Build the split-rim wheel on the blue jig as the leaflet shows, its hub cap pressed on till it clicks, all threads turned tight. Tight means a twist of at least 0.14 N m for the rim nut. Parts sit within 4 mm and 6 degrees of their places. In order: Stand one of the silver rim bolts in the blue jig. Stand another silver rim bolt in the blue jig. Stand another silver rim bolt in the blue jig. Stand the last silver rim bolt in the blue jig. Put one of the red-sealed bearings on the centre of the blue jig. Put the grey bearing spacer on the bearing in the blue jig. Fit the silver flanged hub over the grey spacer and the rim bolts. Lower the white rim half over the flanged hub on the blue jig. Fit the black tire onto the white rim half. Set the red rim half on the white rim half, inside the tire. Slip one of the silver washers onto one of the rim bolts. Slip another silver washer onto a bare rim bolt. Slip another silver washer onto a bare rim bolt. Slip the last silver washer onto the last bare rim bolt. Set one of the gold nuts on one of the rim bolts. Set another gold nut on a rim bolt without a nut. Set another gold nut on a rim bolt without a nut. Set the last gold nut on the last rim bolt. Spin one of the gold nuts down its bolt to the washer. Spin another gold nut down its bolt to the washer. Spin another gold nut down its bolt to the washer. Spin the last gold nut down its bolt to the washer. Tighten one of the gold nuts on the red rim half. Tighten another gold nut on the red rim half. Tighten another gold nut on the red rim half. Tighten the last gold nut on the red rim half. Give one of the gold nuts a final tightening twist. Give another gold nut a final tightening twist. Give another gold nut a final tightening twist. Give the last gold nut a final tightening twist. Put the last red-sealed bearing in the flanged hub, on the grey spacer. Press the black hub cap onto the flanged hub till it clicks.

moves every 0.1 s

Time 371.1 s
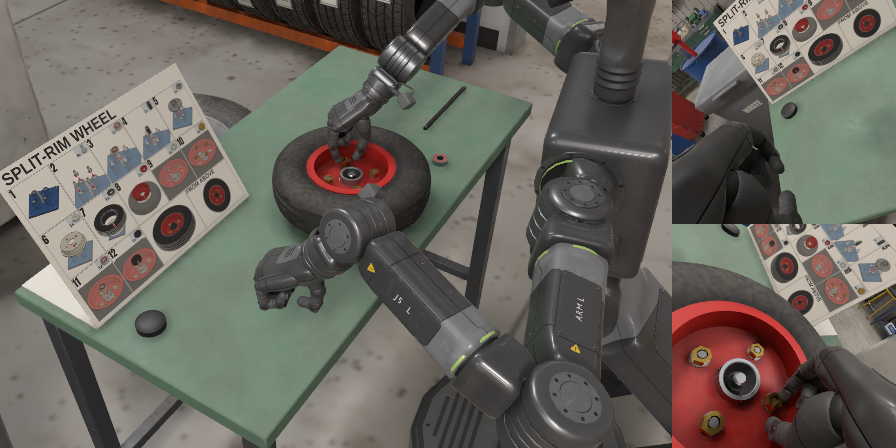C542 R504717540500600500402500479007t516531624i515564626m506544574r490540566l479539560e580650603 L482695419500600500592500462009t518470606i518435608m506457574r490460566l478461559e556666353

R484500497i500493498
R491499490i500499500
R500499487i500502500
R505499487t503503500e494497495
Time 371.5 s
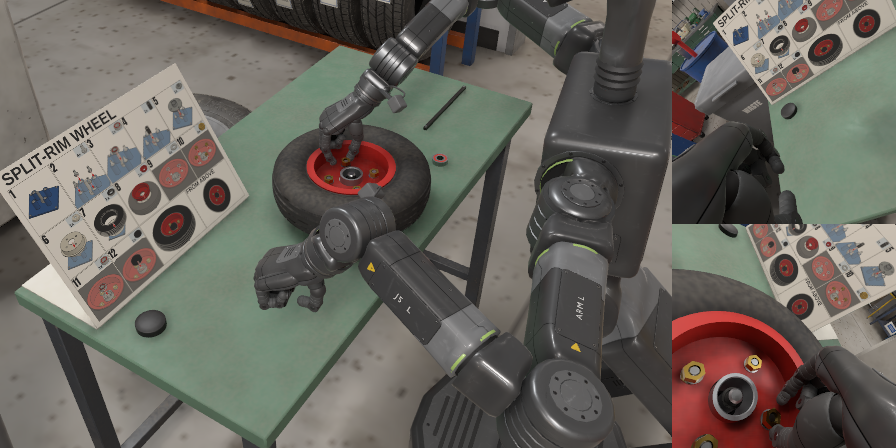C542 R501717537500600501402500479011t509526624i516562625m506544574r490540566l479539560e576650600 L482695419500600500592500461009t518470606i518435608m506457574r490460566l478461559e556666353

R510499489t507504500e499495498
R517499495t509507500
R517499504t508507499
R510501511t501502500
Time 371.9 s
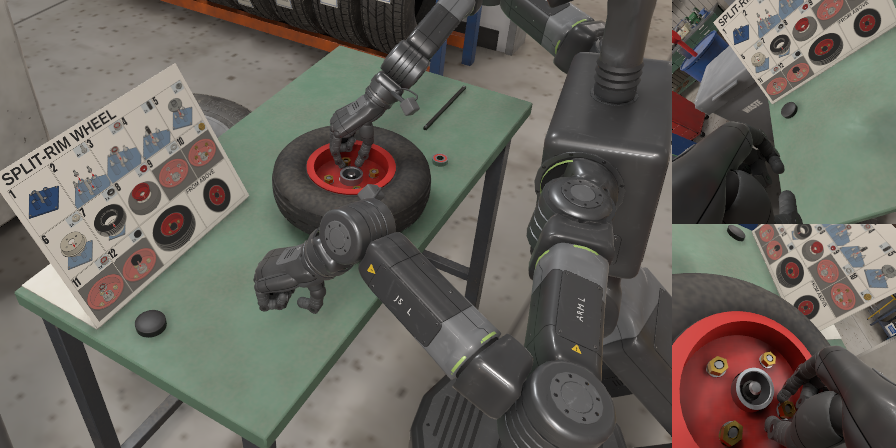C542 R506717535500600500402500478008t518532624i516566626m506544574r490540566l479539560e577649601 L482696418500600500592500462009t518470606i518435608m506457574r490460566l478461559e556666353

R502500515t498499500
R498500517i499495500
R492500515i499492499
R485500505i500491499
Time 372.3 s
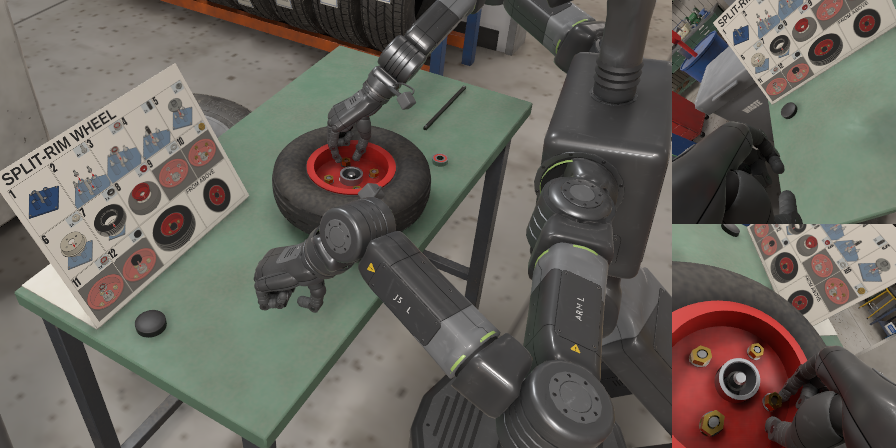C542 R504717540500600500402500479009t516531624i515566626m506544574r490540566l479539560e580649603 L482695419500600500592500462009t518470606i518435608m506457574r490460566l478461559e556666353

R484500496i500493499
R491499490i500499500
R500499488i500502500
R504499487
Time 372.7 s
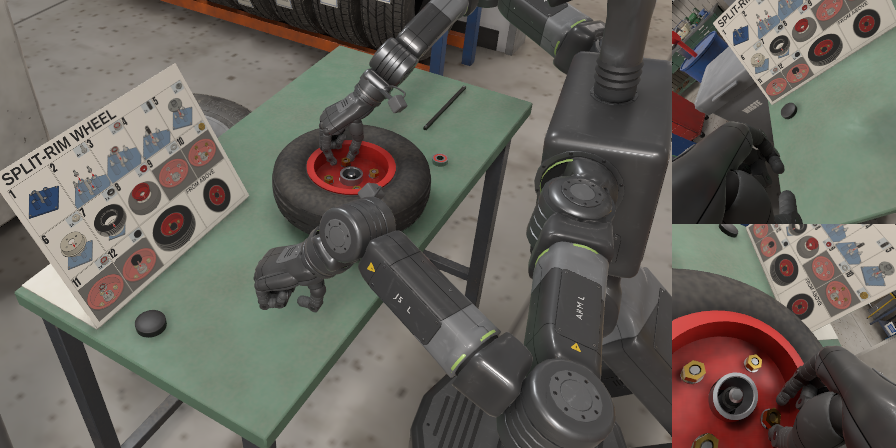C542 R501717537500600501402500479012t509526625i516562625m506544574r490540566l479539560e576649600 L482695419500600500592500461009t518470606i518435608m506457574r490460566l478461559e556666353

R510499489t506505499
R517499495t508507499
R517499504t506507499
R510499511t501502500
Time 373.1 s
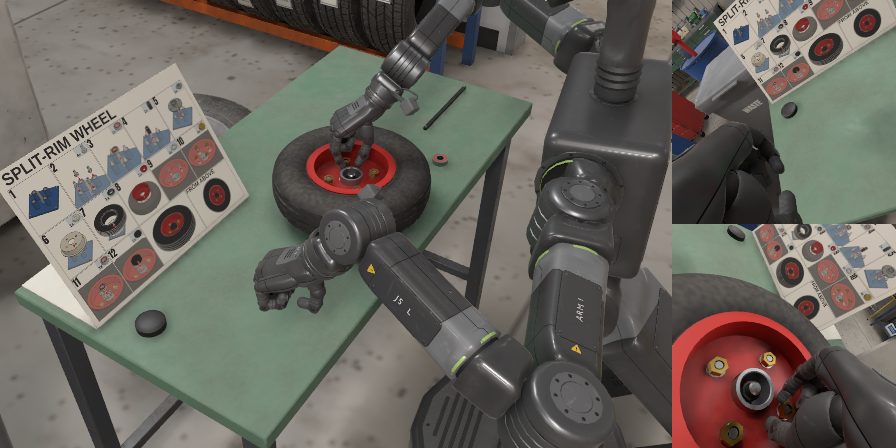C542 R506717535500600500402500478007t517532624i516565626m506544574r490540566l479539560e577649601 L482696418500600500592500462009t518470606i518435608m506457574r490460566l478461559e556666353

R502500515t499499500
R498501518t498498500
R492501514i499493498
R485500505i500491498e491498494
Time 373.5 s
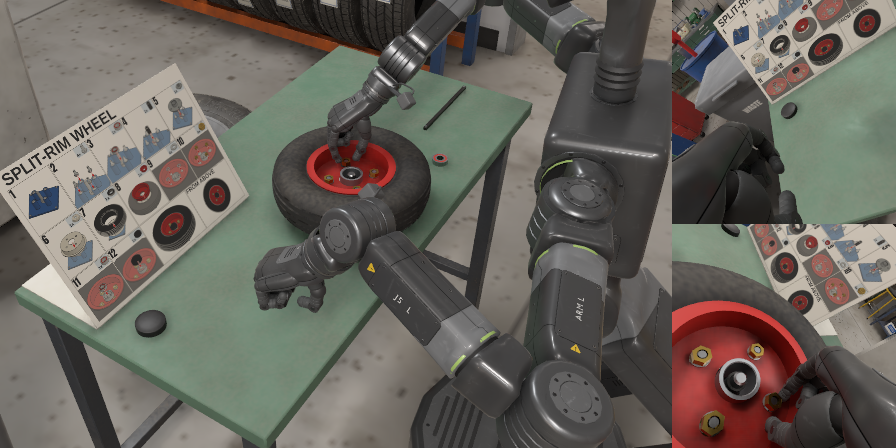C542 R504717540500600500402500479008t516531624i515564625m506544574r490540566l479539560e580650603 L482695419500600500592500462009t518470606i518435608m506457574r490460566l478461559e556666353

R484499497e486497490
R492499490i500499500e489498492
R500498487i500502500e492499494
R504499487i500502501e494498495
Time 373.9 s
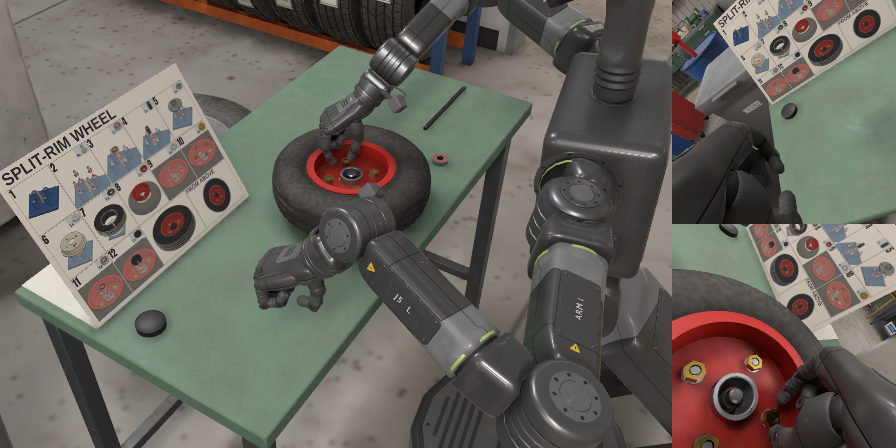C542 R501717537500600501402500479012t509526624i516562625m506544574r490540566l479539560e576649600 L482695419500600500592500461009t518470606i518435608m506457574r490460566l478461559e556667353

R504499489t506505500
R502499493t507507500
Rt507509499
Rt505509499
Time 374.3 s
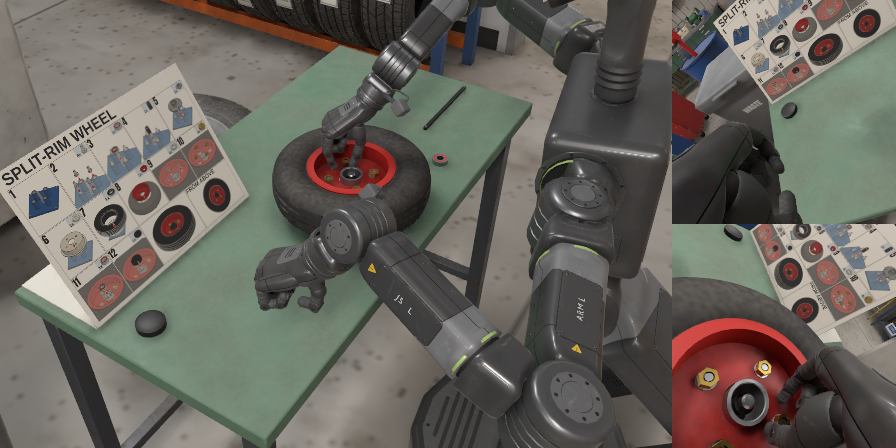C542 R502717534500600500402500479011t517528625i516563626m506544574r490540566l479539560e574648599 L482695419500600500592501462009t518470606i518435608m506457574r490460566l478461559e556667353

Rt503509499
Rt501507499
R507499502t499506498
R516499504t498505498
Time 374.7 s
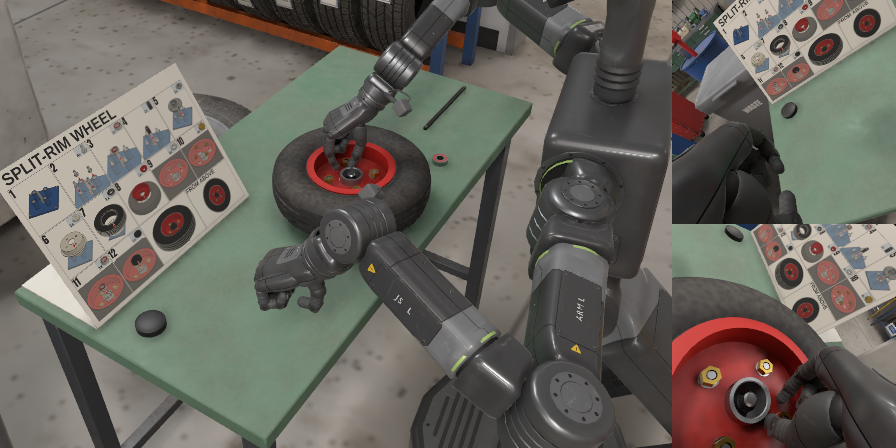C542 R503717534500600500402500479003t518535624i516563626m506544574r490540566l479539560e575648599 L482695419500600500592500462009t518470606i518435608m506457574r490460566l478461559e556667353

R516499508t497502499i499500499
R509499512t498496501
R501500515t498495501i500497499
R497500517i500493499
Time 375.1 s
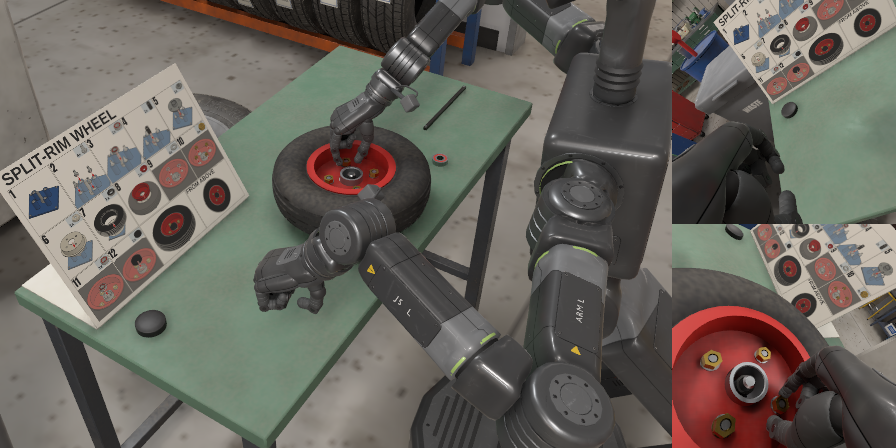C542 R505717538499600500402500478009t516532624i515570626m506544574r490540566l479539560e579649602 L482696418500600500592500462009t518470606i518435608m506457574r490460566l478461559e556667353

R492501512t499498500i500491498
R485500503i501491498
R485500495i501493499
R492499490t499498500i500500501
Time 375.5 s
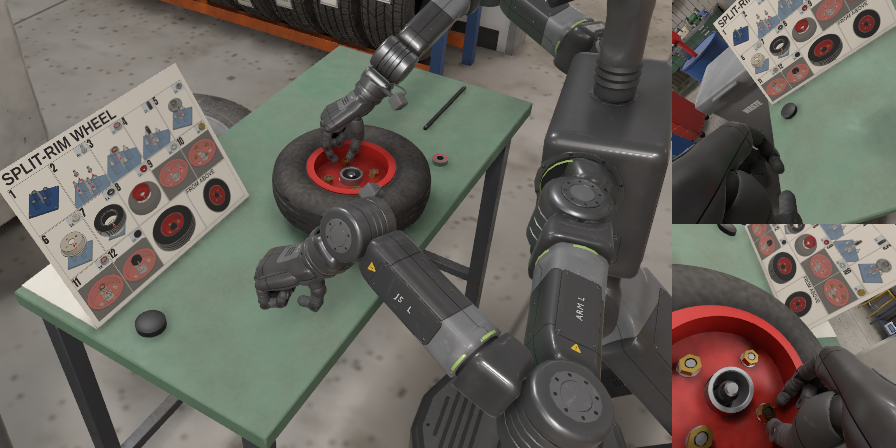C542 R501717539500600500402500479008t513529624i516560625m506544574r490540566l479539560e577649601 L482695419499600500592501461009t518470606i518435608m506457574r490460566l478461559e556667353

R500499487i499503501
R504499486t503503500
R511500489t506505500i500502500
R518499497t507508500
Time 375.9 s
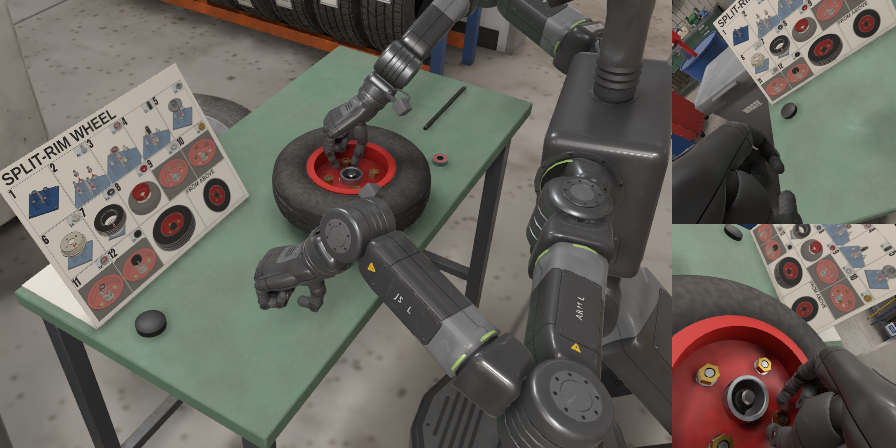C542 R503717535500600500402500479010t514528625i515563625m506544574r490540566l479539560e575649599 L482695419500600500592500462009t518470606i518435608m506457574r490460566l478461559e556667353

R517499506t505507499
R509499512t501502500
R501500515t499499500
R497501517t498498500i499495499
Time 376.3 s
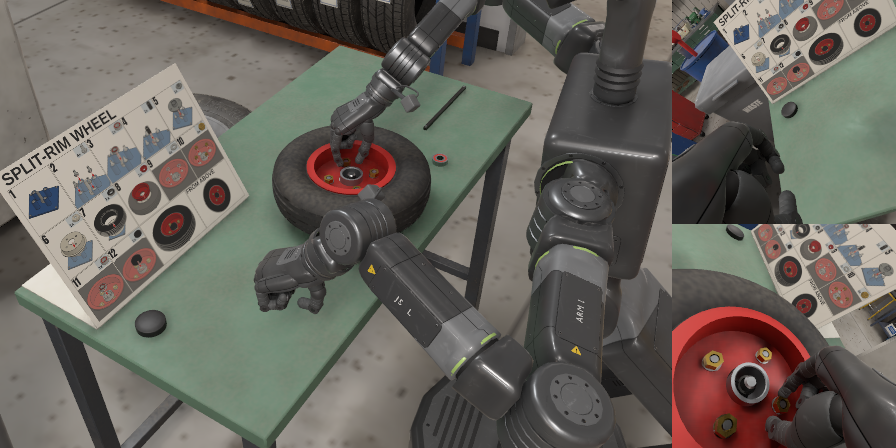C542 R506717538499600500402499478010t516532624i515570627m506544574r490540566l479539560e579649602 L482696418500600500592500462009t518470606i518435608m506457574r490460566l478461559e556667353

R491501513i499491498e499496499
R484500504i500490498e490496492
R484499496
R492499490i499500500
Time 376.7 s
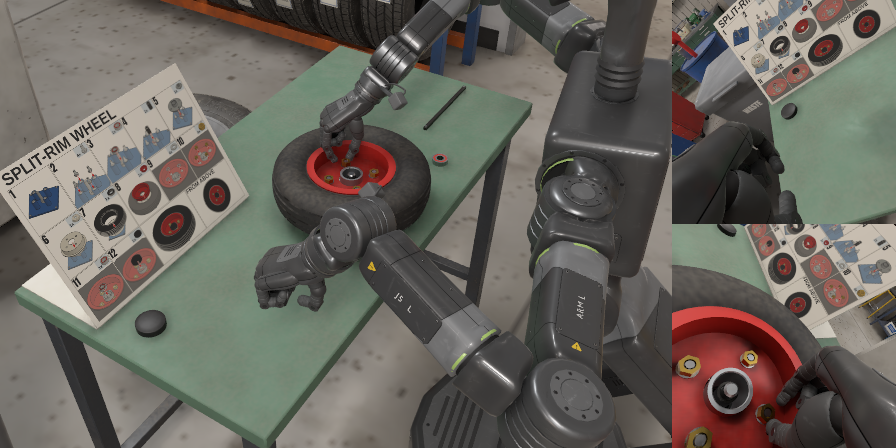C542 R501717539500600500402500479007t515530624i516560625m506544574r490540566l479539560e577648601 L482695419499600500592501461009t518470606i518435608m506457574r490460566l478461559e556666353

R501500488i500502501
R505500486i500503501
R511500489t506505500
R518499496t508507500
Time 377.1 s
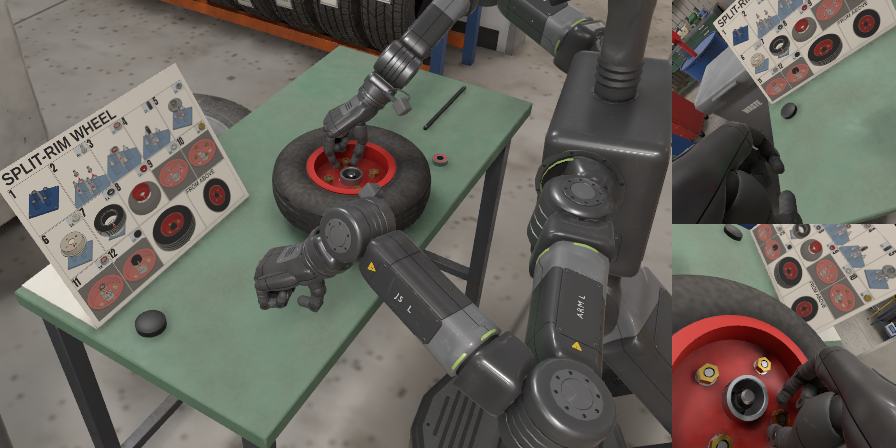C542 R503717535500600500402500479010t514528625i516563626m506544574r490540566l479539560e575648599 L482695419500600500592500462009t518470606i518435608m506457574r490460566l478461559e556666353

R517499505t506507499
R508499511t501502500
R501500515t499499500
R497500517t498498500i499495498
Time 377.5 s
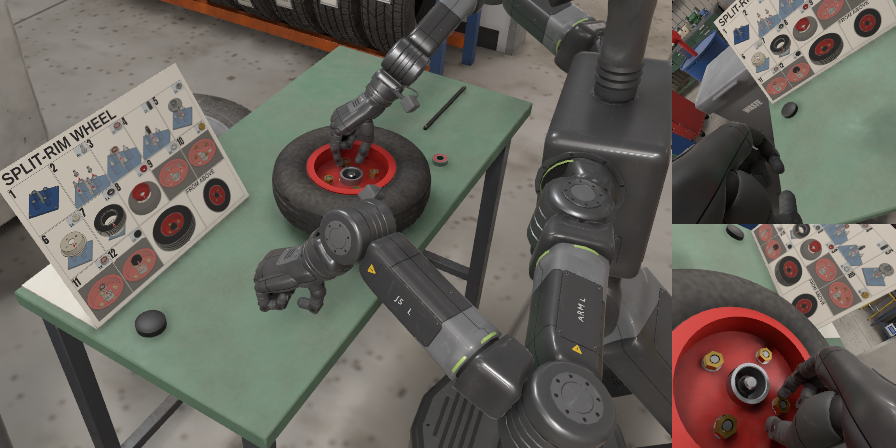C542 R506717538500600500402500478010t516531625i516570627m506544574r490540566l479539560e579649602 L482696418500600500592500462009t518470606i518435608m506457574r490460566l478461559e556666353

R492500513i499492498
R484500504i499491498
R485500496i500494498
R492499490i500499500
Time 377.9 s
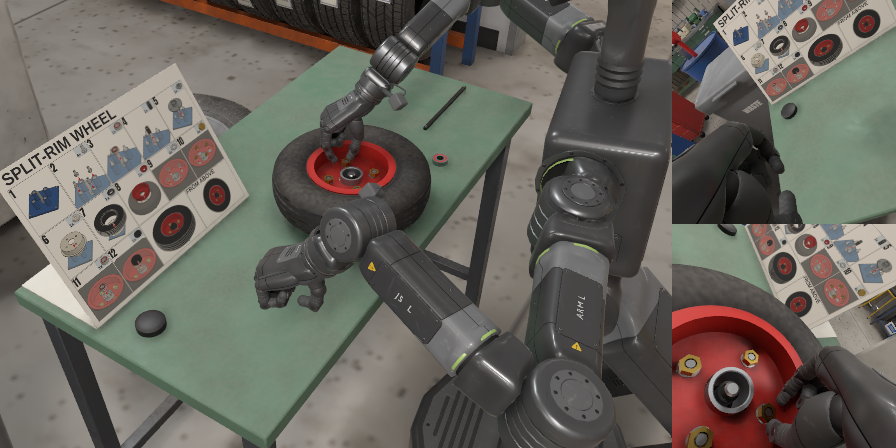C542 R501717539500600500402500479008t514529625i516560624m506544574r490540566l479539560e577649601 L482695419499600500592501461009t518470606i518435608m506457574r490460566l478461559e556666353

R500499488i499502501
R504499486i500503501
R511499489t507505500
R519499495t509507500
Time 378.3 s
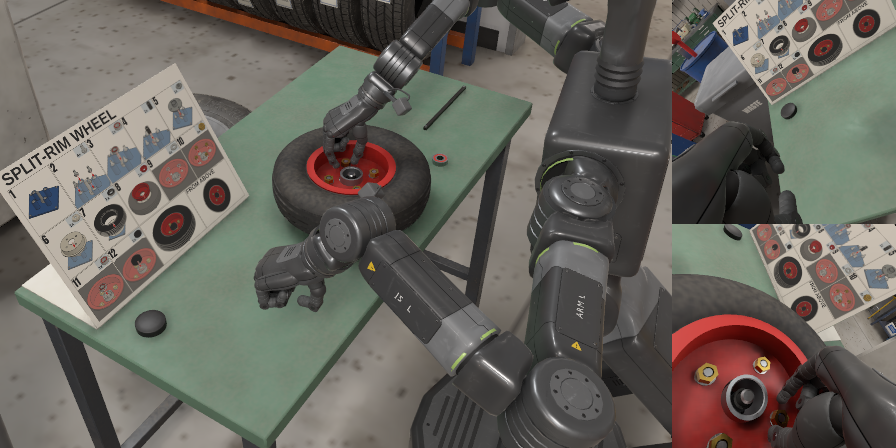C542 R503717535500600500402500479010t513528625i516563625m506544574r490540566l479539560e575649599 L482695419500600500592500462009t518470606i518435608m506457574r490460566l478461559e556666353

R517499504t508508499e511496508
R509499512t501502499
R501500515t499499500
R497500517t498498500i499495499
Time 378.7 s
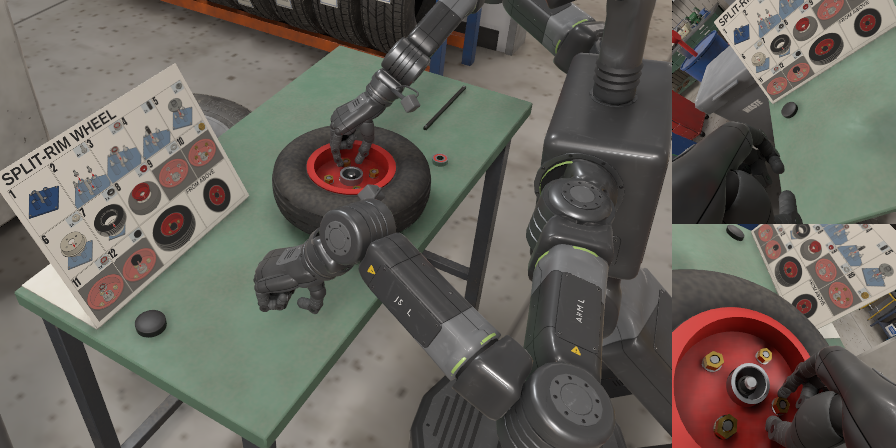C542 R506717537499600500402499478010t516532624i516570627m506544574r490540566l479539560e579648602 L482696418500600500592501462009t518470606i518435608m506457574r490460566l478461559e556667353

R492501513i499492498
R485500505i500490498
R484500495i500494499
R492499490t499499500i500500501
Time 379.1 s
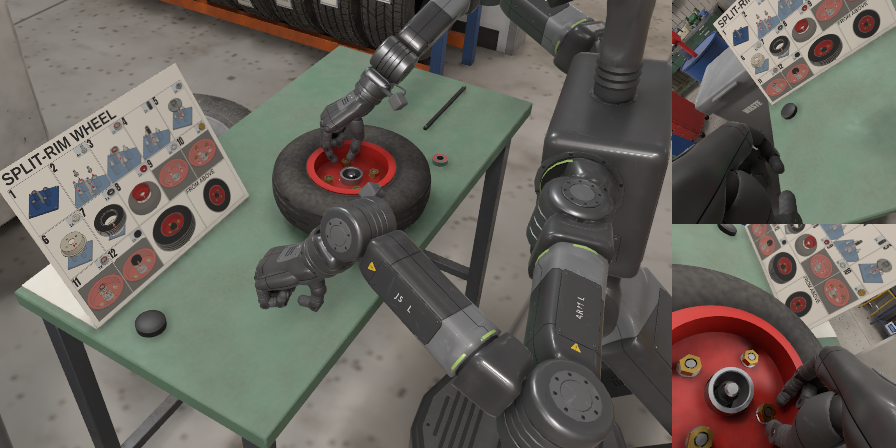C542 R501717539500600500402500479009t513527625i516560625m506544574r490540566l479539560e577648601 L482695419499600500592501461009t518470606i518435608m506457574r490460566l478461559e556667353

R500499488i499502501
R504499487t503505500i500503500
R510499490t505507500
R518499496t506509499i500501500
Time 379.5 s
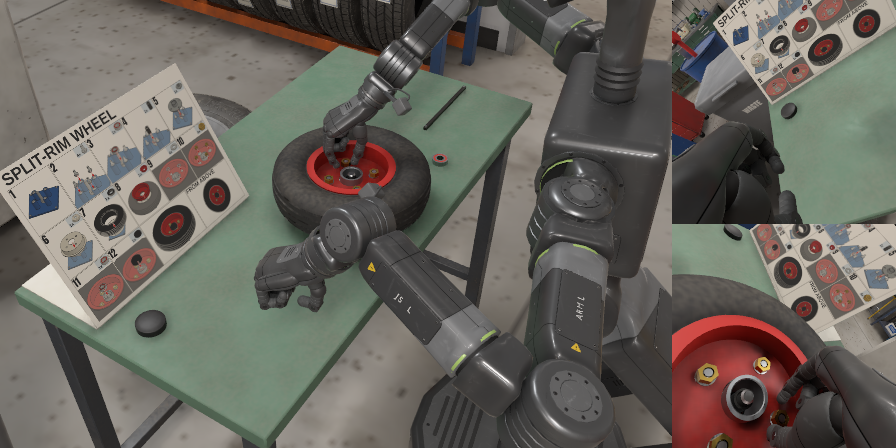C542 R503717535500600500402500479010t514529625i516563625m506544574r490540566l479539560e575648599 L482695419500600500592500462009t518470606i518435608m506457574r490460566l478461559e556667353

R517499505t506509499
R509499511t501501499
R501500515t499498500
R497500517i500494498
